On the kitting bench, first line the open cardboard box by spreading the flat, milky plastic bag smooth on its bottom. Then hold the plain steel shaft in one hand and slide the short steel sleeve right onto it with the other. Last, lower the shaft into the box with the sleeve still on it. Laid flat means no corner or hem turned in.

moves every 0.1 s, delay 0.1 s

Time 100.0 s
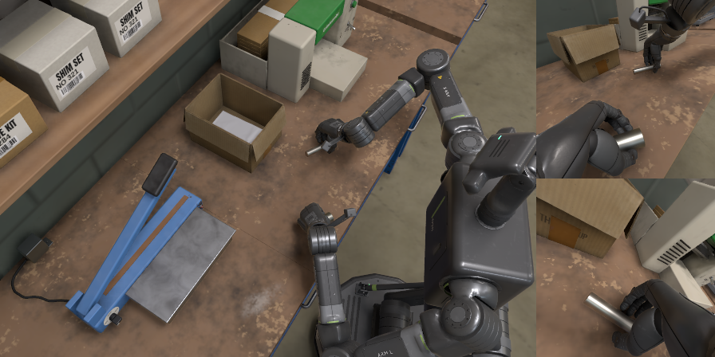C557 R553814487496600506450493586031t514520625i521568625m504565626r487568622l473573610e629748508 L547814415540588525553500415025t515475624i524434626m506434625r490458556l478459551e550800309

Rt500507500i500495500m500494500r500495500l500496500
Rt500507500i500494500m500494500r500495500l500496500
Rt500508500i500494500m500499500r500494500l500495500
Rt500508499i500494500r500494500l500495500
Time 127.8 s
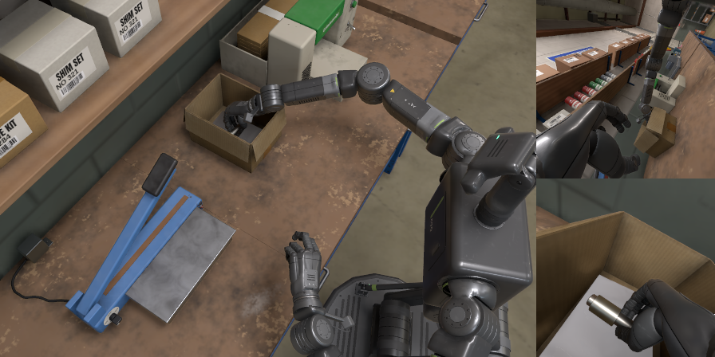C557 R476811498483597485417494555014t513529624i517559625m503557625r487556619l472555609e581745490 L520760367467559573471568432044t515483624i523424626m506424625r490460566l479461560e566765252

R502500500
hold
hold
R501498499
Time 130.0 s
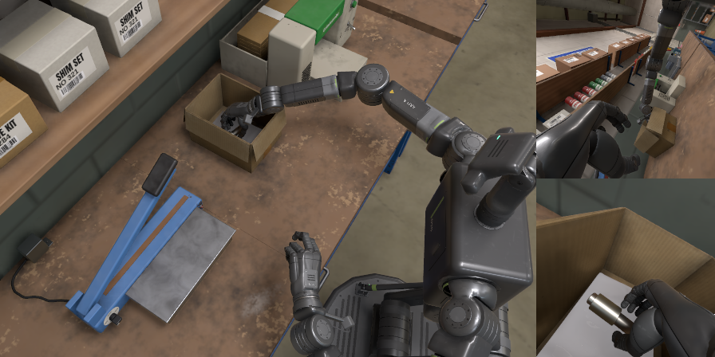C557 R476812498484598485417495555039t515519624i521573625m504573625r487574621l472576609e581746490 L520760367467559573471568432044t515483624i523424626m506424625r490460566l479461560e566765252

R501484499
R501477499
R501466500
R501457500e505481503
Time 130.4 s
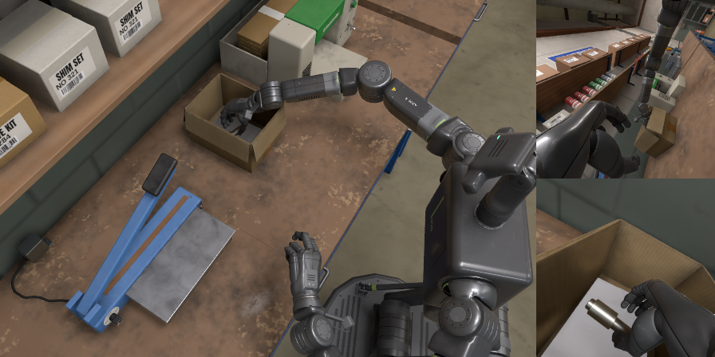C557 R476803498484598485417495555039t515519624i521573625m504573625r487574621l472576609e582742491 L520760367467559573471568432044t515483624i523424626m506424625r490460566l479461560e566765252

R501450500e505477502
R502446499e503476500
R502443499e503477499
R503442499501500501500e503477499
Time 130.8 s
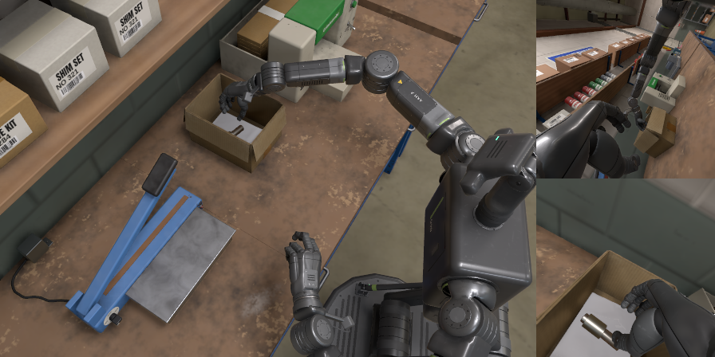C557 R476781498484598485417494555039t515519624i521573625m504573625r487574621l472576609e584732492 L520759367466559573471568432044t515483624i523424626m506424625r490460566l479461560e566765252

R510449497502501502500e511480504
R518452494504501504500e521480510
R530459492506501507500e533481517
R539466489508502509500
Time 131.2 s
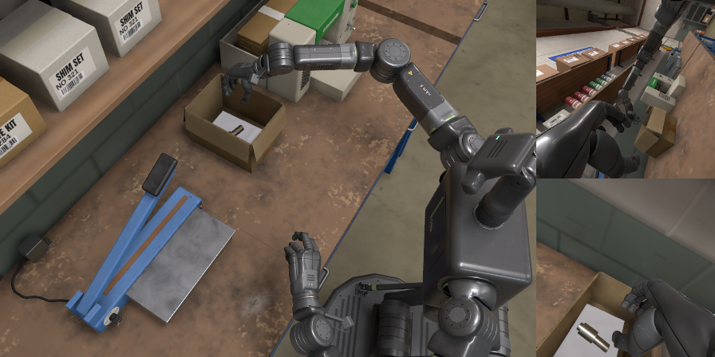C557 R483762496478597491418487556039t515519624i521573625m504573625r487574621l472576609e592724496 L520760367467559573471568432044t515483624i523424626m506424625r490460566l479461560e566765252

R547470486510503510500
R548473485510503511500
R545477486509502511500
R538482488508502509500
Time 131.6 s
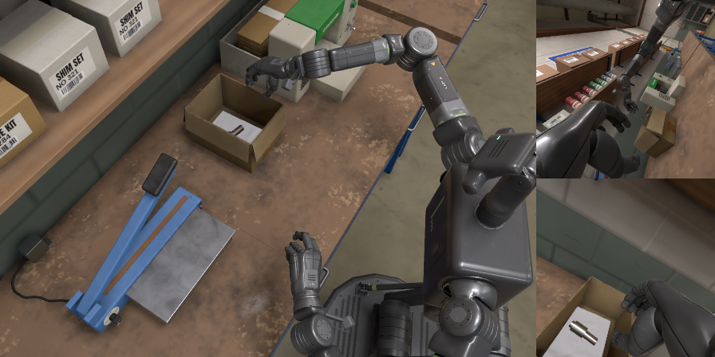C557 R501751491463593506424466556039t515519624i521573625m504573625r487574621l472576609e611723503 L520760367467559573471568432044t515483624i523424626m506424625r490460566l479461560e566765252

R528486491506501506500
R518491494504501503500
R508496497502500501500
hold
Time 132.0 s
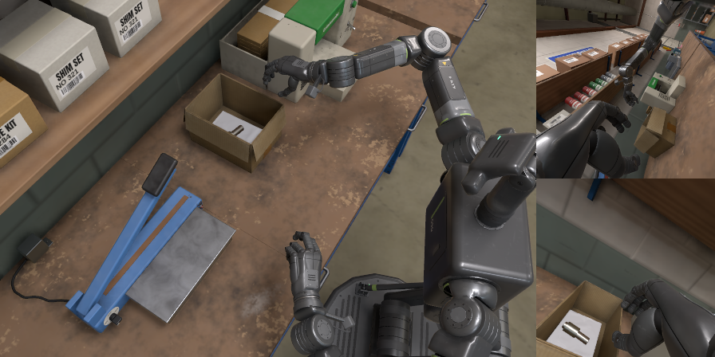C557 R509747488457590512427458554039t515519624i521573625m504573625r487574621l472576609e618725505 L520760367466559573471568432044t515483624i523424626m506424625r490460566l479461560e566765252

R500499500500500500500
hold
hold
hold
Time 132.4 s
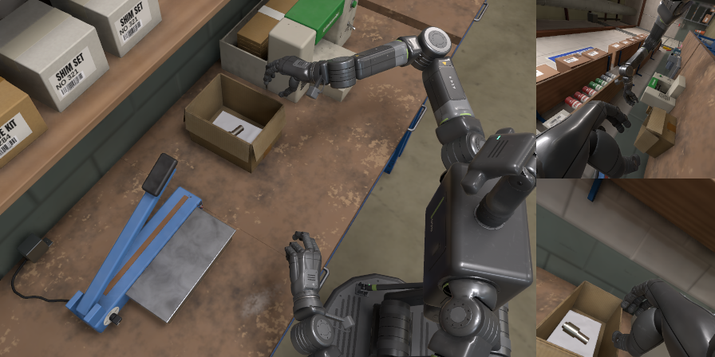C557 R509746488457590512427458554039t515519624i521573625m504573625r487574621l472576609e618725505 L520760367466559573471568432044t515483624i523424626m506424625r490460566l479461560e566765252

hold
hold
hold
hold
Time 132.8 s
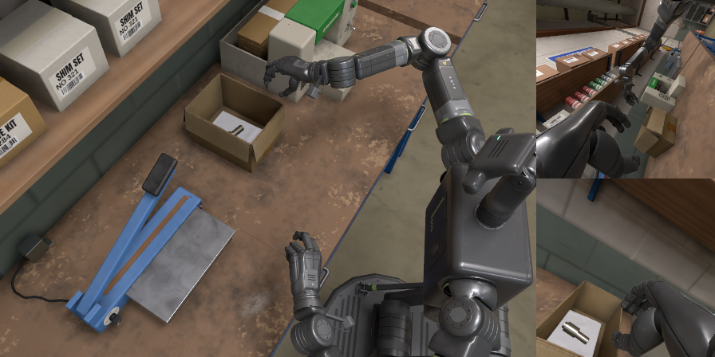C557 R509746488457590512427458554039t515519624i521573625m504573625r487574621l472576609e618725505 L520760367466559573471568432044t515483624i523424626m506424625r490460566l479461560e566765252

done
